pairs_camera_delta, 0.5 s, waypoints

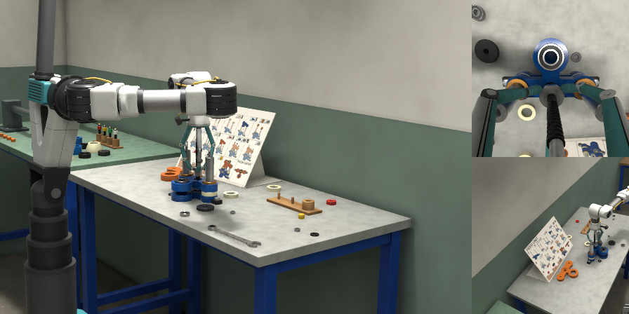R -130 37 2454, -2 98 20, -12 -20 97, 37, tips 0 -23 198, 23 14 199, -21 13 199. Base. Camera 644, 1 -98 -21

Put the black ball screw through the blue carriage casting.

position x=-1 y=+15 z=+3 grip=-14 thumb thumb_x=+0 thumb_y=+25 thumb_z=-8 index index_x=-37 index_y=-19 index_z=-16 middle middle_x=+36 middle_y=-19 middle_z=-16 | base forward=+0 left=+0 turn_left=+0.0
